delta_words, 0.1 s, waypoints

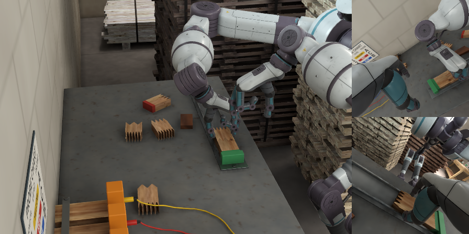R 144 945 1619, 0 100 1, 98 0 17, 32, tips 23 22 153, 22 94 155, 9 56 79. L 209 776 1439, 0 100 0, 99 0 15, 53, tips 22 -8 153, 21 -107 154, 9 -55 92. Base. Camera 985, -1 48 88, 100 2 0

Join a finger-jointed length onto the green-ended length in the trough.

R right 1 near 3 tipaway 0t499500500i500501500m500500500 L left 46 down 11 near 23 tipaway 0 open 1t500499500i500500500m500500500 B500500500
